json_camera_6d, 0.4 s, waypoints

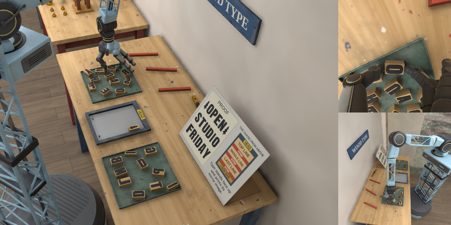R -322 -257 2002, -2 71 70, 100 8 -5, 48, tips 0 -37 176, 30 120 161, 0 34 178, -30 120 161. Base. Camera 2139, 5 -71 -71
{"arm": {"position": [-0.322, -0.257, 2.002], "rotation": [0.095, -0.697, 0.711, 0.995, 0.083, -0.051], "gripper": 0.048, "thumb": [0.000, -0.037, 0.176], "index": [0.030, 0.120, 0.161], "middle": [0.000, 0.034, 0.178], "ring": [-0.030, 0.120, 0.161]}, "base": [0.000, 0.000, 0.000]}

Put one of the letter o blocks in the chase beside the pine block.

{"arm": {"position": [-0.319, -0.274, 1.979], "rotation": [0.095, -0.697, 0.711, 0.995, 0.083, -0.051], "gripper": 0.033, "thumb": [0.000, -0.035, 0.175], "index": [0.030, 0.116, 0.165], "middle": [0.000, 0.033, 0.178], "ring": [-0.030, 0.115, 0.165]}, "base": [0.000, 0.000, 0.000]}
